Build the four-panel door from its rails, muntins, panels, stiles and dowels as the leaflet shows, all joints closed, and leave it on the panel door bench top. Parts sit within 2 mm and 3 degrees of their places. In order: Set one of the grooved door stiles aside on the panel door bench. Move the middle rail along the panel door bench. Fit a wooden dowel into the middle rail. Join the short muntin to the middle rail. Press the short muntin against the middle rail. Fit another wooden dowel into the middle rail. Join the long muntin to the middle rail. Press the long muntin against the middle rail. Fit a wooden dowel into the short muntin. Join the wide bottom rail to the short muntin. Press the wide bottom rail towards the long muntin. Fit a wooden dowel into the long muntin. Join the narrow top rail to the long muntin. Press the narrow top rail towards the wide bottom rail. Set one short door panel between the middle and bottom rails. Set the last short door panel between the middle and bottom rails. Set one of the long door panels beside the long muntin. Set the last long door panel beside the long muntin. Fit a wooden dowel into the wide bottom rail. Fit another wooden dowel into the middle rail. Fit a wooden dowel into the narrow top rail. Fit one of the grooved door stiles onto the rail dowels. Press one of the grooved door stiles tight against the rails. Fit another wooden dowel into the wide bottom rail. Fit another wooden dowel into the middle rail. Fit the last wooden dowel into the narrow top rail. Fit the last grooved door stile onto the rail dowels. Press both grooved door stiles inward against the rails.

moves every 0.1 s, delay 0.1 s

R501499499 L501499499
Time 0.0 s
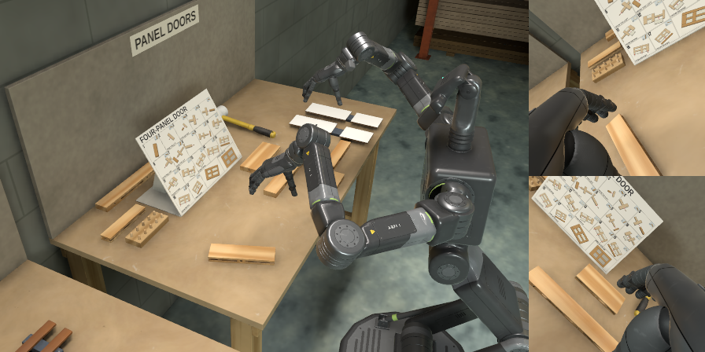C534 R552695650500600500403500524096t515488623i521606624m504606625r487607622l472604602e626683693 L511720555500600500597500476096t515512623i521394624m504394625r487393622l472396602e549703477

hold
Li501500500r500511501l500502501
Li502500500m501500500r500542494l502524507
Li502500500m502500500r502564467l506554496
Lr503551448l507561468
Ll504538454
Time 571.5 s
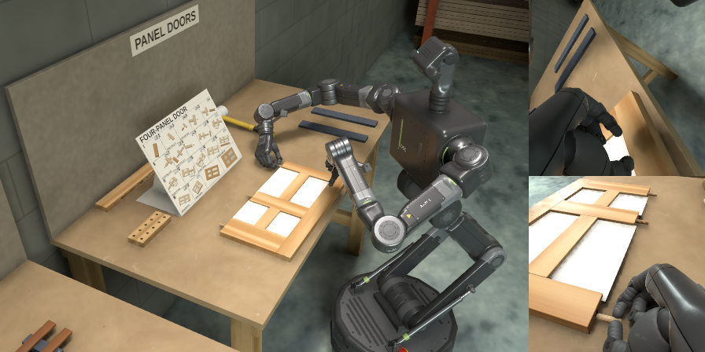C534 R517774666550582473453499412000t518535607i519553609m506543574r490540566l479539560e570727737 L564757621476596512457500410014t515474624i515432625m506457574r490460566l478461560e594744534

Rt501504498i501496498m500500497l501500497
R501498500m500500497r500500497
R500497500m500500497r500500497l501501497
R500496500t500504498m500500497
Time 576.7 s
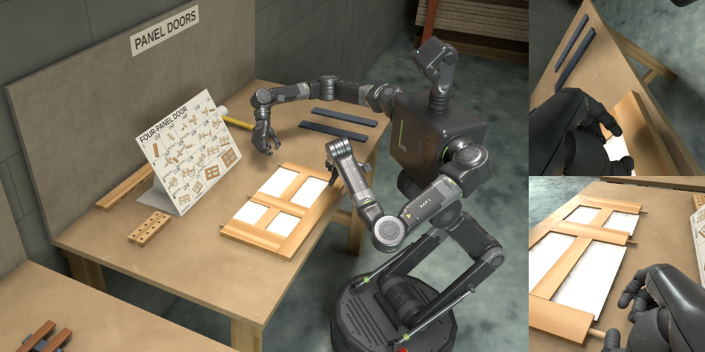C534 R513759668549583473452500412015t517526606i517568608m506543574r490540566l478539560e568723737 L564757621476596512457500410014t515474624i515432625m506457574r490460566l478461560e594744534

Rt504502501i500503502m500500501
Rt525515503i499517509m499499515r500499505l501500501
Rt543533496i501544508m497528545r498507532l500500514
Rt544550482i506563492m497581545r494547553l492523541
Rt522557469i508555481m499602515r490592534l482564537
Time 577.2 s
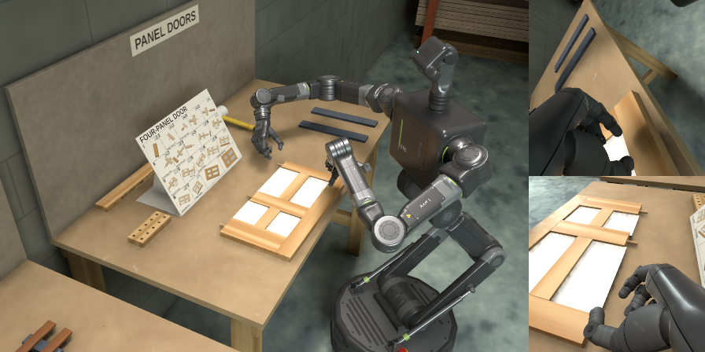C534 R513759668549583473452500412021t560555605i518611617m504570621r488548601l479540578e568723737 L564757621476596512457500410014t515474624i515432625m506457574r490460566l478461560e594744534

Rt496549468i508527485m501578487r492592502l481577513
Rt490529480i505509492m501533482r500560477l487557489
Rt495510491i503500499m500506495l497522488
Rt498497505i502494506m500475514r502498502l499504497
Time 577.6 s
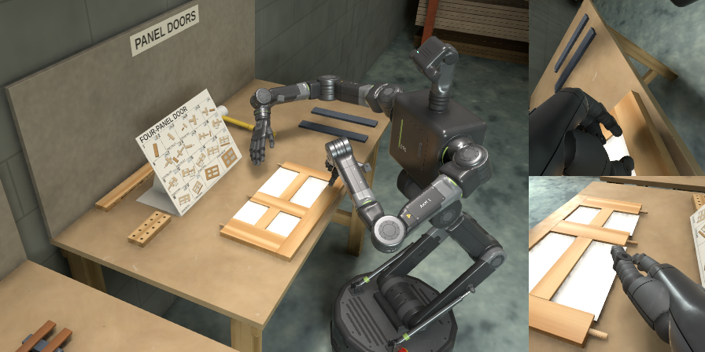C534 R513759668549583473452500412026t560602574i526640600m504647609r482642600l460616591e568723737 L564757621476596512457500410014t515474624i515432625m506457574r490460566l478461560e594744534

Rt493488515i503486512m500420511r503447521l502482510
Rt483482519i502474518m501398471r507403498l512438507
Rt477482514i502479513m501424444r507409456l518423473
Rt479489507m501471450r509450441l514445453
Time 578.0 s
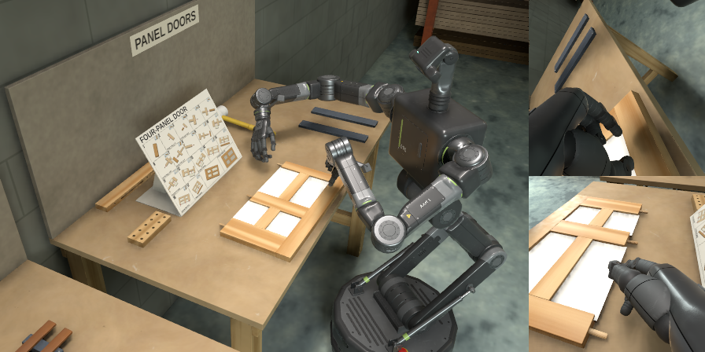C534 R513759668549583473452500412000t549588591i529620616m505551604r482563613l467574604e568723737 L564757621476596512457500410014t515474624i515432625m506457574r490460566l478461560e594744534

Rt489493503i500493503r503490460l508481461
Rt496498499m500500493r499499489l503500483
Rt500498500m500501495r500501495l501501495
R501494499t500499500m500501496l500501496
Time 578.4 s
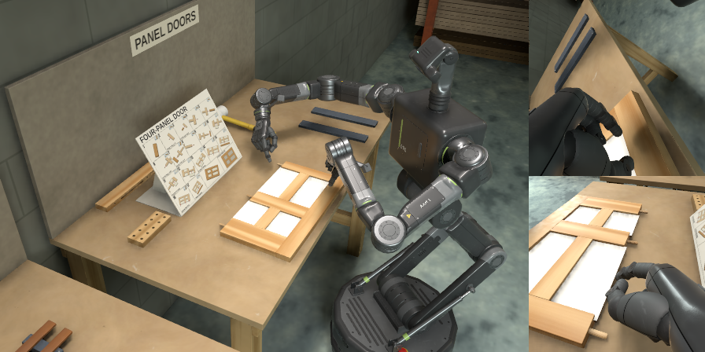C534 R513759668549583473452500412000t533580594i529610621m505539568r491537562l478537557e568723737 L564757621476596512457500410014t515474624i515432625m506457574r490460566l478461560e594744534

R501487499
R502478499l500500499
R502471500
R501469500
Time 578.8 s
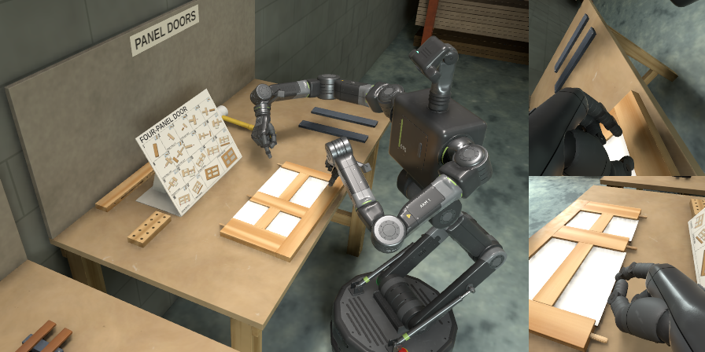C534 R513754668549583473452500412000t533579595i529610621m505540564r490538559l478538554e568722737 L564757621476596512457500410014t515474624i515432625m506457574r490460566l478461560e594744534

R501473499
R501481499
hold
hold
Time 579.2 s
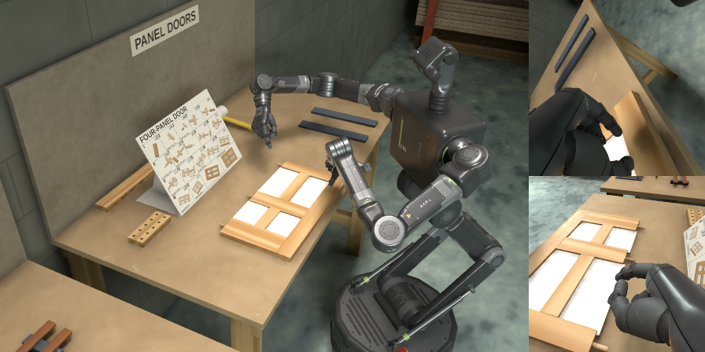C534 R513744668549583473452500412000t533578595i529610621m505540564r490538559l478538554e567720737 L564757621476596512457500410014t515474624i515432625m506457574r490460566l478461560e594744534

R502499499
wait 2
B505503500
B513507500
B522513499
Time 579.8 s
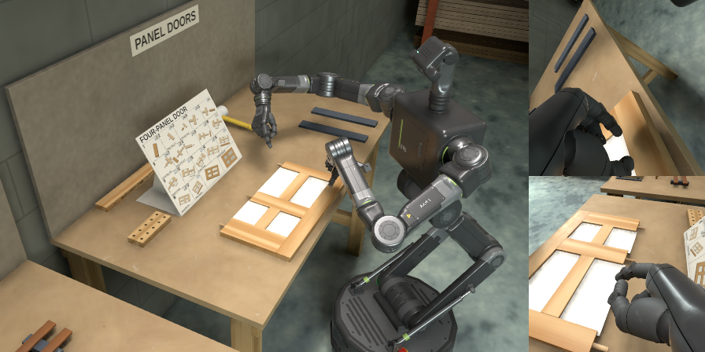C534 R513744668549583473452500412000t533578595i529610621m505540564r490538559l478538554e567719736 L564757621476596511457500410014t515474624i515432625m506457574r490460566l478461560e593744533

B531518499
R498500497500500500500 B540523499
R498500497 B547527500
B552531499
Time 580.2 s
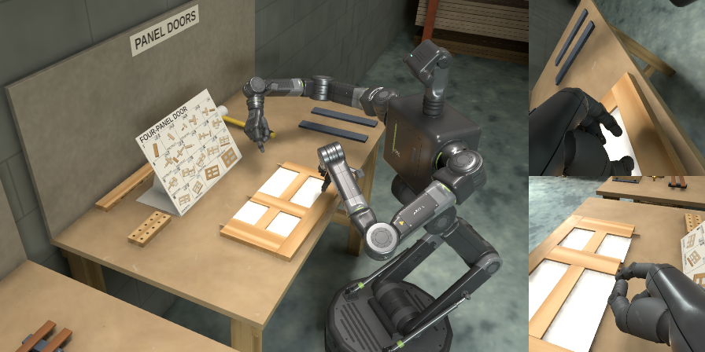C534 R503744655549583472452499413000t533578595i529610621m505540564r490538559l478538554e555719721 L553757609476596511457500410014t515474624i515432625m506457574r490460566l478461560e580744518

B556533499
B559534499
B562535499
B562536499
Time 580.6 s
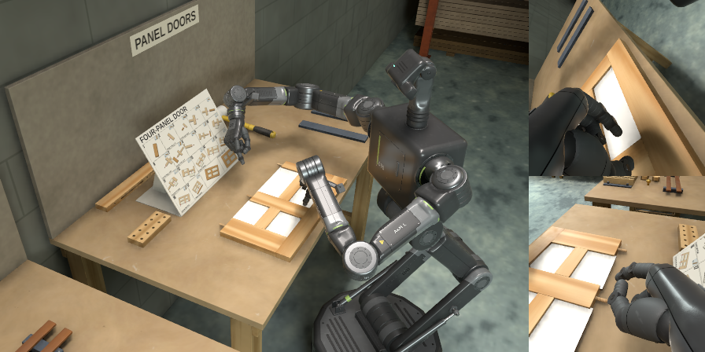C534 R487744637549583472451499413000t533578595i529610621m505540564r490538559l478538554e541719706 L538757591476596512457500410014t515474624i515432625m506457574r490460566l478461560e567744503

B560535499
B556533499
B553531499
B547527499
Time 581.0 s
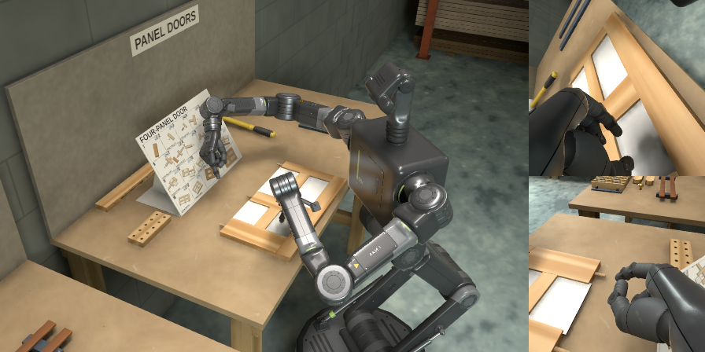C534 R468744616549583472451500413000t533578595i529610621m505540564r490538559l478538554e523719685 L519757569476596512456500410014t515474624i515432625m506457574r490460566l478461560e548744481

B541523499
B532518499
B523514499
B514509500
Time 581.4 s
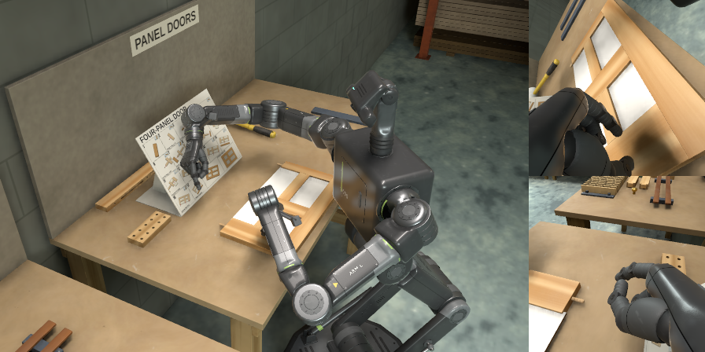C534 R455745601549583472451500413000t533578595i529610621m505540564r490538559l478538554e511719670 L505758554476596512456500410014t515474624i515432625m506457574r490460566l478461560e534744467

hold
hold
hold
hold
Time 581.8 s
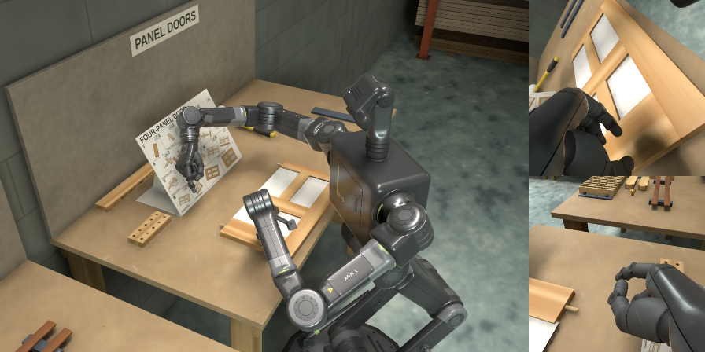C534 R453744598549583472451499413000t533578595i529610621m505540564r490538559l478538554e508719667 L503757551476596512456500410014t515474624i515432625m506457574r490460566l478461560e532744464

hold
hold
hold
hold
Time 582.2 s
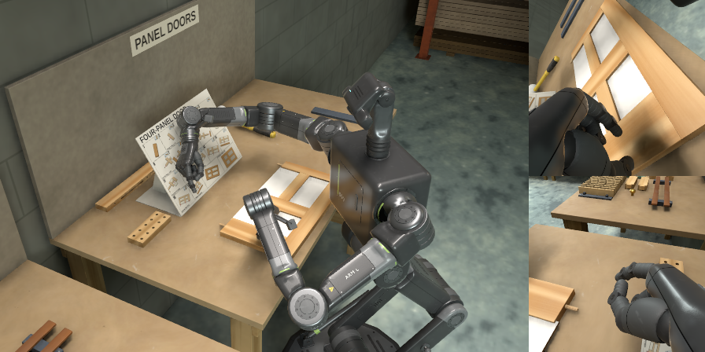C534 R453744598549583472451500413000t533578595i529610621m505540564r490538559l478538554e508720667 L503757551476596512456500410014t515474624i515432625m506457574r490460566l478461560e532744463

hold
R502499498501500500500
R505499494503499500500
R510500489506499500500e498503498
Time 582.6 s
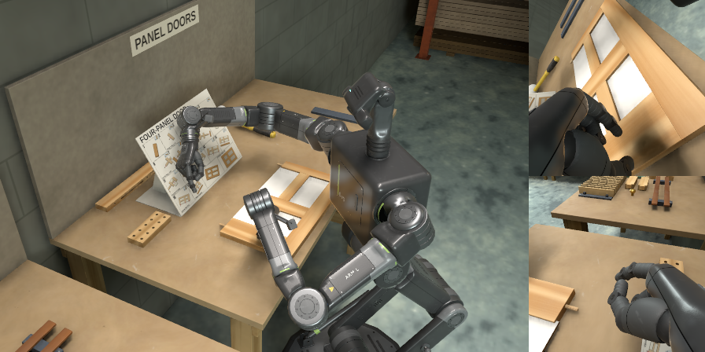C534 R453744598549583472451500413000t533578595i529610621m505540564r490538559l478538554e508719667 L503757551476596512456500410014t515474624i515432625m506457574r490460566l478461560e532744463

R516500485510499501500e499505498
R520500482514499503500e497506496
R522498480516501506500e496506495
R521497479517503509500e495507494
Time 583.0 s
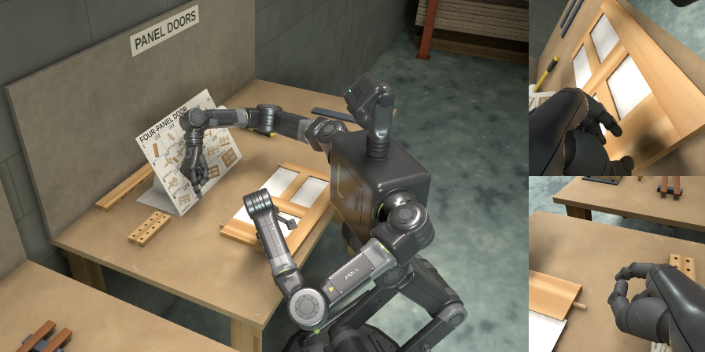C534 R458745593548587484452510413000t533578595i529610621m505540564r490538559l478538554e507721665 L503757551476596512456500410014t515474624i515432625m506457574r490460566l478461560e532743463

R520494479516506512500e495508494
R517490481514509515500e496507495 L501499499
R515487482510512518500e497509495
R512484484506513519500e498510496
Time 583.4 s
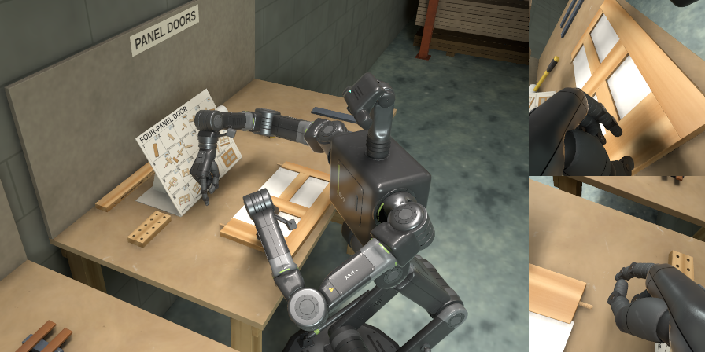C534 R466744586532595501443520421000t533578595i529610621m505540564r490538559l478538554e505724663 L503757551476596512456500410014t515474624i515432625m506457574r490460566l478461560e532744463

R511484486502513518500e498509495
R509484489500511516500e498506496
R507487492499508512500e499505498
R504491495499505508500e499503498
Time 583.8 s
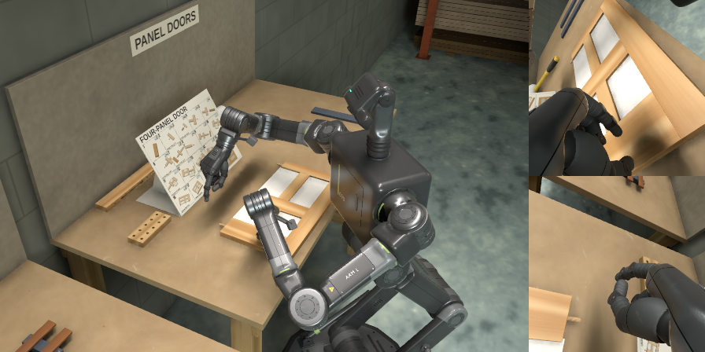C534 R469737580505600501425505434000t533578595i529610621m505540564r490538559l478538554e504728660 L503757551476596512456500410014t515474624i515432625m506457574r490460566l478461560e532744463

R502495498499503504500
R502498499
hold
hold
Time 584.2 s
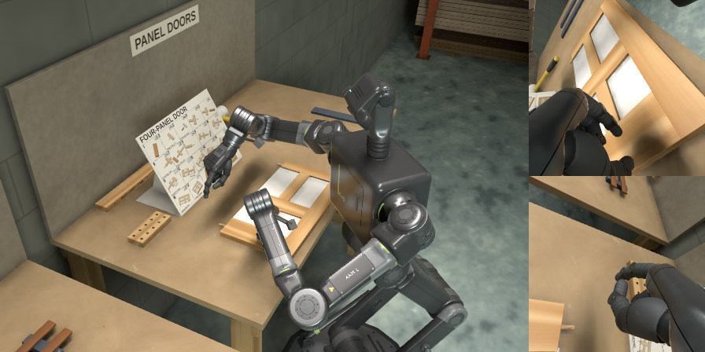C534 R469736580500600500422500437000t533578595i529610621m505540564r490538559l478538554e504728660 L503757551476596512456500410014t515474624i515432625m506457574r490460566l478461560e532744463

R504493489500502500500 L502497490500498500500
R507486477500505501500 L502494480500496500500
R512479463500508502500e465492460 L503491467501494499500
R516476456500511502500e462476456 L503490460501493499500
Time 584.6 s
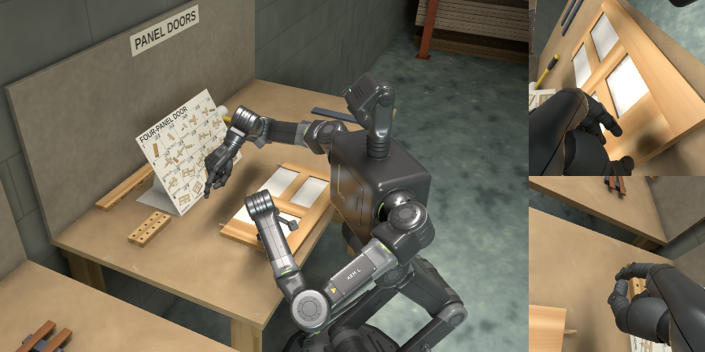C534 R471734576500600499420500440000t533578595i529610621m505540564r490538559l478538554e499728655 L504757548476596511458500409014t515474624i515432625m506457574r490460566l478461560e534743460

R522475453500512502500e463461455 L504489457501492499500
R527476455500511501500e469452455 L504490459500492499500
R532478458499511501500e476448454 L504491466500493499500
R534480462499511501500e483445454 L503493474500495499500
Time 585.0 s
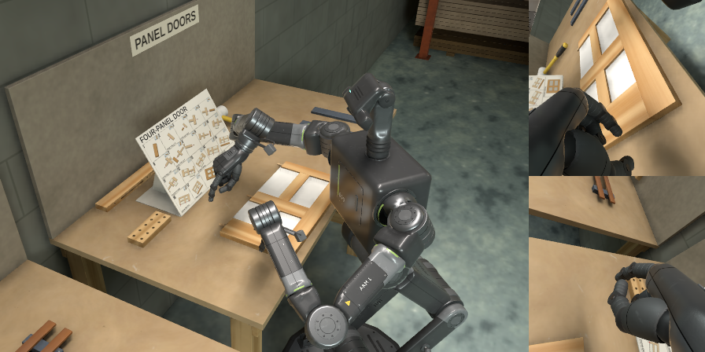C534 R479724558497600500412498453000t533578595i529610621m505540564r490538559l478538554e485715637 L505753531476597510468502405014t515474624i515432625m506457574r490460566l478461560e542742448

R527486471499512502500e490453461 L502496486
R516491482499514502500e496463471 L501498495
R501498498499516501500e502473490
R489503512499518502500e505480507
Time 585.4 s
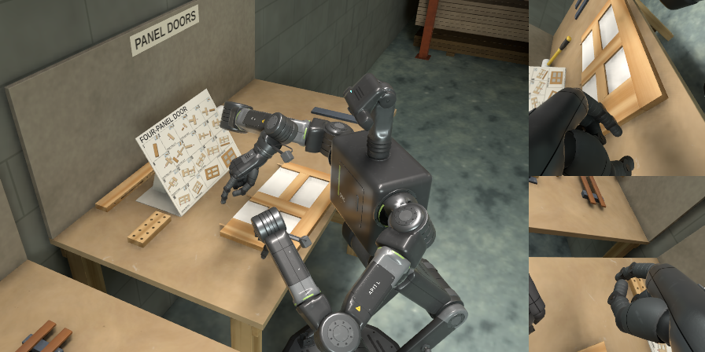C534 R489719546495600499405495469000t533578595i529610621m505540564r490538559l478538554e480695621 L506751524476597509473502404014t515474624i515432625m506457574r490460566l478461560e546741443

R481507522499519502500e508485519
R478510526499520502500e510485524
R478510526499520502500e511484522
R478510525500520503500e510485518
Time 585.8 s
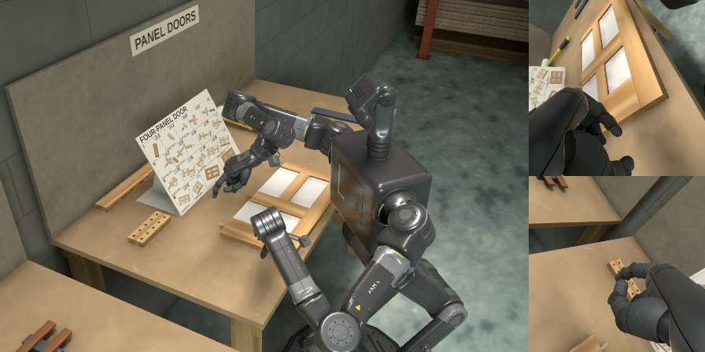C534 R482721553492600500400492495000t533578595i529610621m505540564r490538559l478538554e483688626 L505751524476597509473502404014t515474624i515432625m506457574r490460566l478461560e546741444

R475510523500520503500e510484514
R472512520500520503500e508485511
R467512517499519503500e508483505
R462512515499518503500e507483501
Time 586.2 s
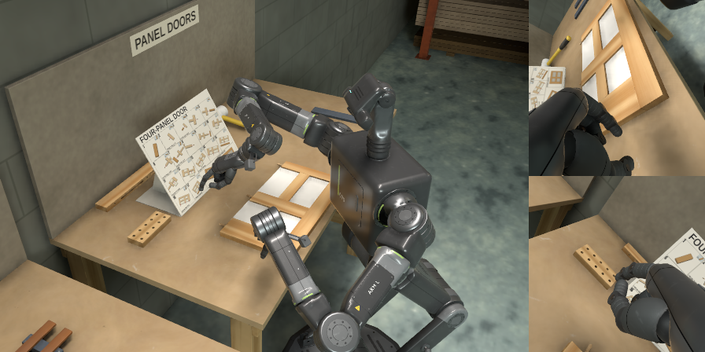C534 R471727562489599502403489523000t533578595i529610621m505540564r490538559l478538554e487682632 L505751524476597509473502404014t515474624i515432625m506457574r490460566l478461560e546741444

R457514516500516503500e502495500
R454515517500514502500e498506501
R452518519500511501500e496513503
R451519520500508502500e496515503 L501499500
